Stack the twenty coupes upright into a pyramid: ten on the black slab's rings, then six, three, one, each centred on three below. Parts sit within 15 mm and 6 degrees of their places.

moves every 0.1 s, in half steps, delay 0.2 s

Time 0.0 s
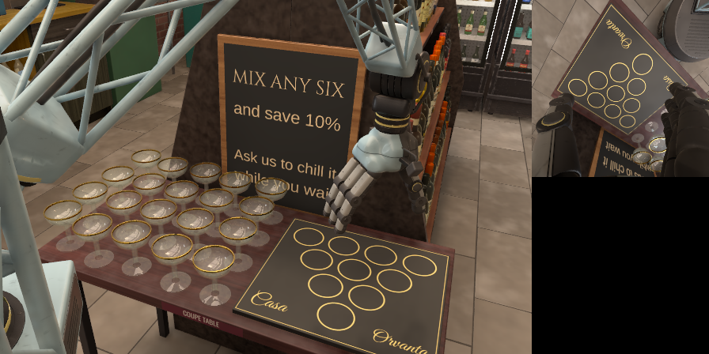C529 R555624442499600500403499476152t500408676i530590678m500590678r470590678e500486366

hold
Ri500503499r500503499
Ri500513494r500513494
Ri500520490r500520490
Ri500528483r500528483
Ri500522485r500522485
Ri500512491r500512491
Ri500506495r500506495
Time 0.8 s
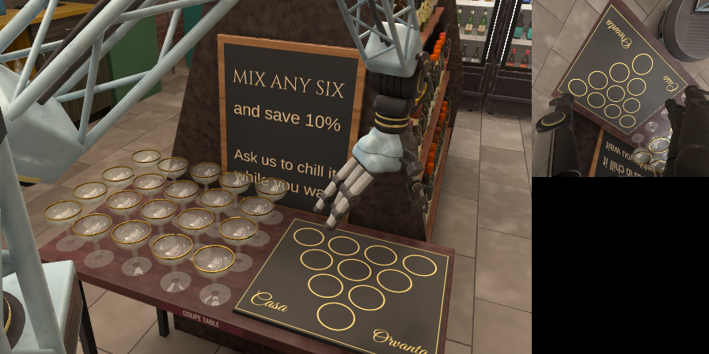C529 R555624442499600500403499476152t500407676i530615665m500590678r470615665e500486366

hold
hold
B502500495
B508500482
R502500499 B516499465
R502500499 B524499450
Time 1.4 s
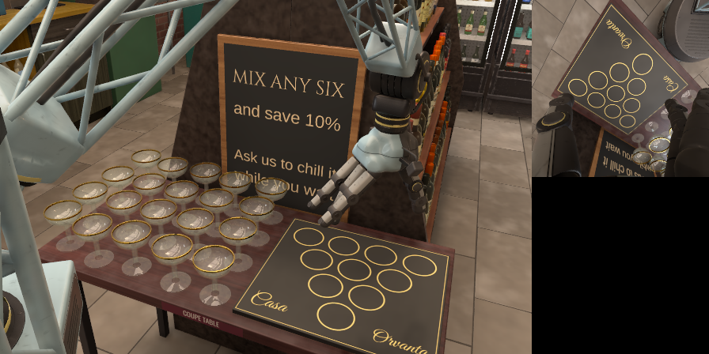C529 R555624441499600500403499476152t500407676i530623658m500590678r470623658e500486366

R503500496 B528499441
B529498438
B527498440
B523499450
B517499465
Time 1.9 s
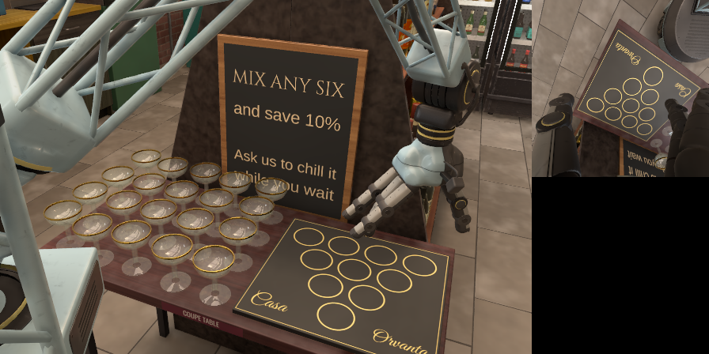C529 R572624426500600500400499494152t500407676i530623658m500590678r470623658e505486362

R497500503 B509500481
R499500501
R497498503
R499498501
hold
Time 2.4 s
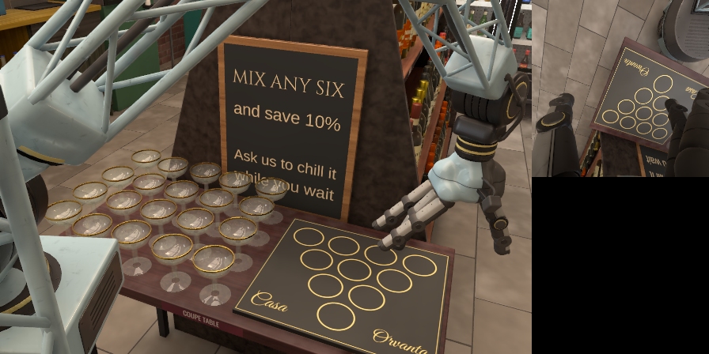C529 R582624416499600500400499505152t500407676i530623658m500590678r470623658e507487359

hold
hold
R483502505t500501500
R463506509500498500500t500504500m500496500
R433512518500492500500t500507500m500493500
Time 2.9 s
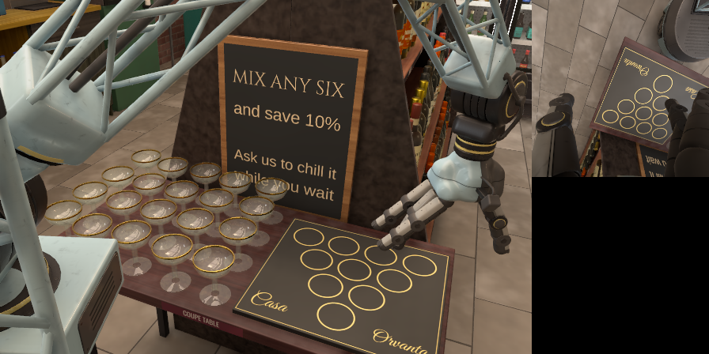C529 R581624416499600500400499505152t500407676i530623658m500590678r470623658e507486359

R409518525500488500500t500509500m500490500
R397520529500486500500t500510500m500490500
R391520528500484500500t500510499m500490499
R389520530500484500500t500508499m500490499
R389520530500484500500t500507500m500490500
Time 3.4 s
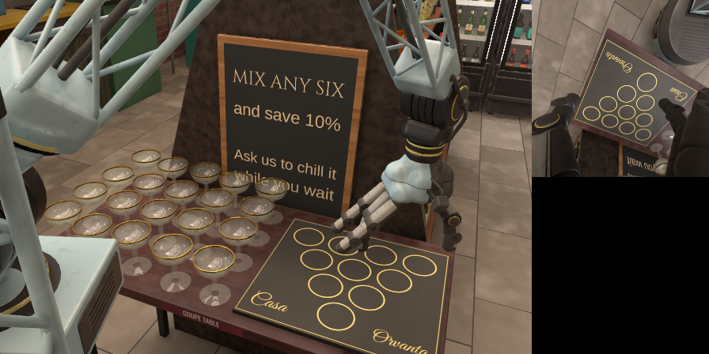C529 R561628421500600500400500496135t500419676i530623658m500577679r470623658e501480362

R391520531500484503500t500506500m500490500
R391520528500484503500t500507500m500494500
R391522528501484501500t500508500m500496500
R389520530500484500500t500501500
R391520531500484500500t500503501i500499500m500487501r500499500
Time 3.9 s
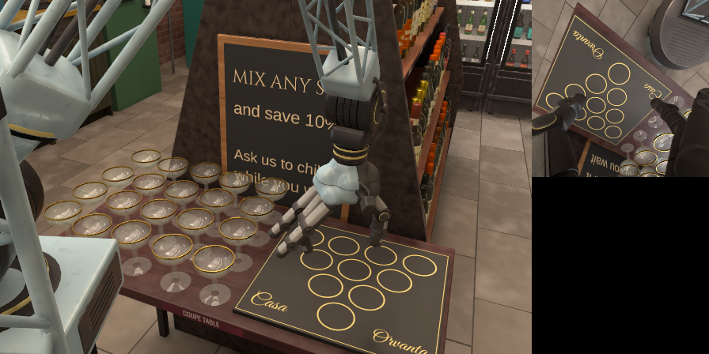C529 R532633429500600500402500481111t500430676i530623658m500564678r470623658e492473369

R391520531499484501500t500498500i500501499m500499500r500501499
R391520528500484503500t500503500i500502498r500502498
R391520528501484501500m500502500
R391522528501486501500t500505499i500505496m500503499r500505496
R391522531500486500500m500502500
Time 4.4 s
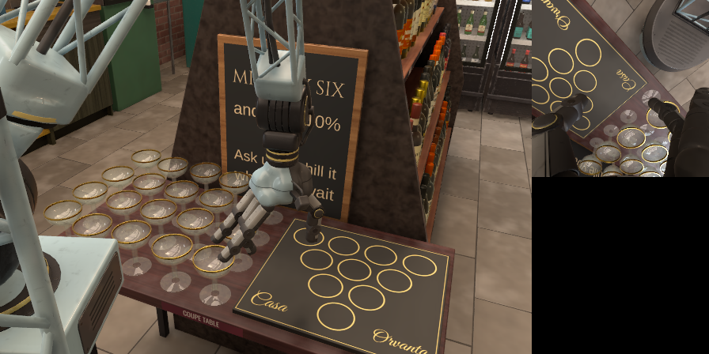C529 R506638436500600500405500469105t500431677i530621660m500560678r470621660e484469380

R394522531500486500500i500503498m500502500r500503498
R401522527500488500500
R423520519500492503500
R450516513
R478510506
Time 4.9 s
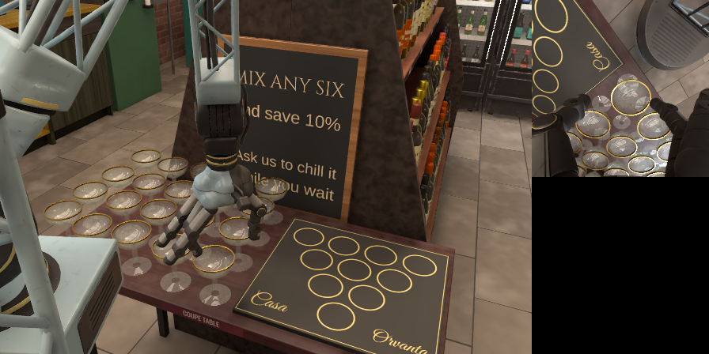C529 R479644443501600500410501457103t500436676i530625656m500562678r470625656e474468397

R494504503500500500500t500499500
hold
hold
R499526499
R497548497
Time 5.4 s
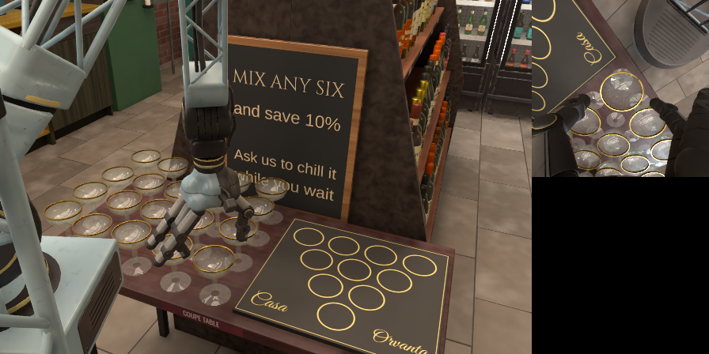C529 R472646445500600500410500456103t500436676i530624658m500562678r470624658e471469402

R496556498
R499542499
R500522497
R500508500
R500500500
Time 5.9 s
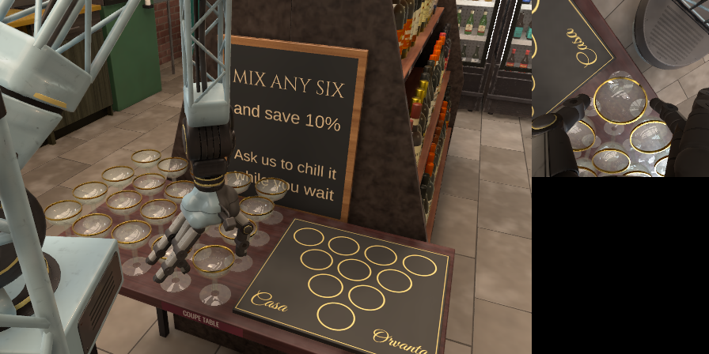C529 R472656445500600500410500456103t500436676i530624658m500562678r470624658e472475413

hold
Rt500502500m500499500
Rt500505500m500495500
Rt500509500m500492500
Rt500511500m500489500
Rm500489500
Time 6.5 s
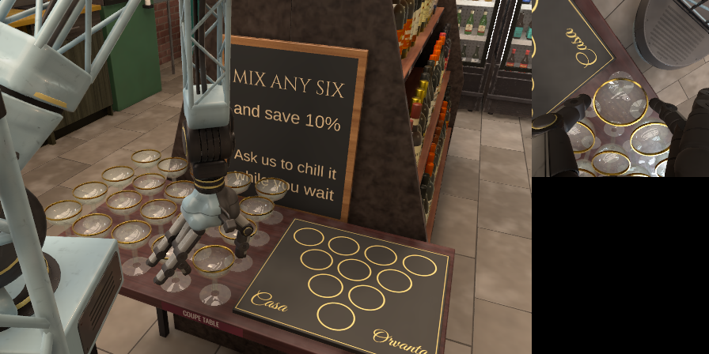C529 R472657444500600500410500456098t500438676i530624658m500560678r470624658e471476414

Rt500506500m500495500
Rt500494500m500499500
Rt500498500i500499500m500492499r500499500
Rt500504500i500495504m500485498r500495504
Rt500509500i500492506m500481498r500492506
Ri500493506m500485499r500493506
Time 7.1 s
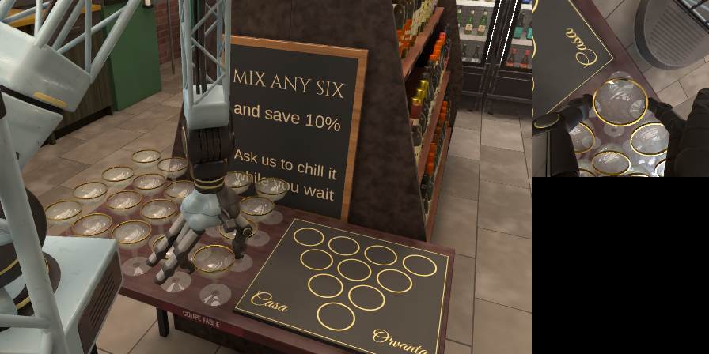C529 R472657444500600500410500456085t500443676i530623659m500551678r470623659e471476414

R500496500t500514499i500495503m500482498r500495503
R500484500i500497502r500497502
R507468499t500513499i500497502r500497502
R531456499t500511500i500494504m500483498r500494504e516476440
R558454502i500495503r500495503e529482431
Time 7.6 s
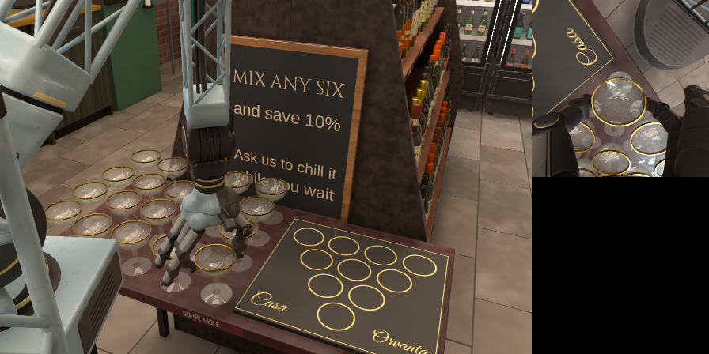C529 R472656445500600500410500456081t500444676i530610669m500548678r470610669e471475413

R583468503e547498436
R602484502500502500500i500498501r500498501
R612494504500504500500i500498501r500498501
R611494507
R610492509i500497501r500497501
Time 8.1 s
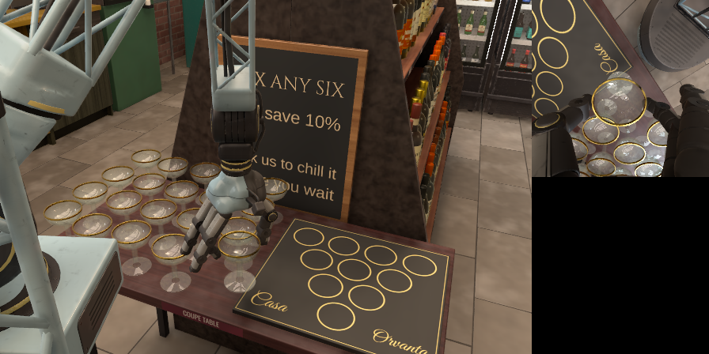C529 R488647445500600500410500456081t500444676i530604672m500548678r470604672e480473398

R610494511501502499500
R610494514501504499500i500497501r500497501
R610494514i500496502r500496502
R608494516i500495502r500495502
R608494518501502499500e549542480
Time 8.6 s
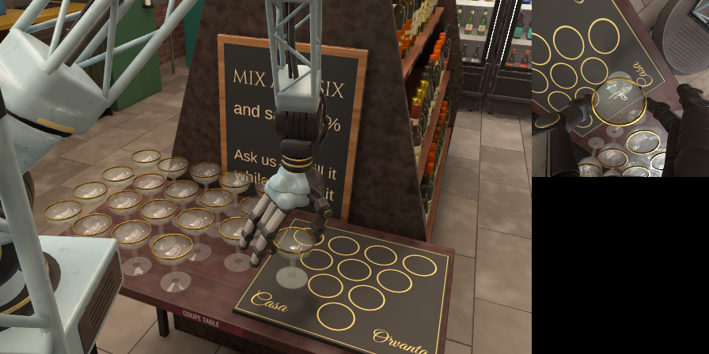C529 R514646447500600500409500458081t500444676i530601674m500548678r470601674e495480388

R606494523501504499500e549546480
R608494524
R606492525500502497500
R606492528500502497500
R606494528500504497500
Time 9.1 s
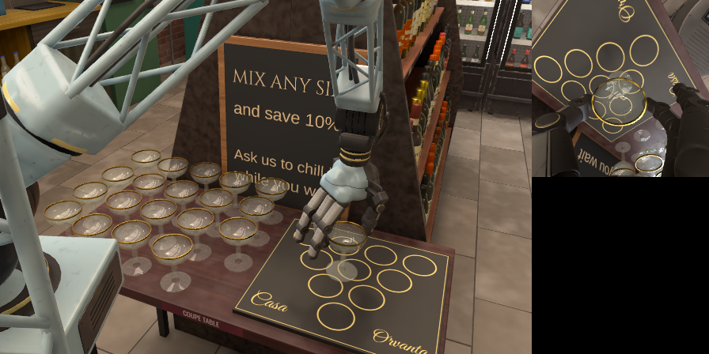C529 R545645453499600500408499460081t500445676i530595676m500548678r470595676e508492382

R606494531
R603492534501502499500
R603492536501502499500
R600494536
R592498536500502497500
